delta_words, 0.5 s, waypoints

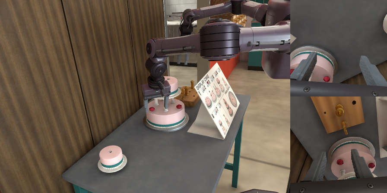R 196 422 1433, -18 96 -19, 73 0 -69, 44. L 4 458 905, -6 97 25, -97 0 -23, 77. Base. Camera 696, -4 40 91, 100 10 0

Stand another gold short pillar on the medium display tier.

R right 95 down 129 away 119 cw 8 L right 0
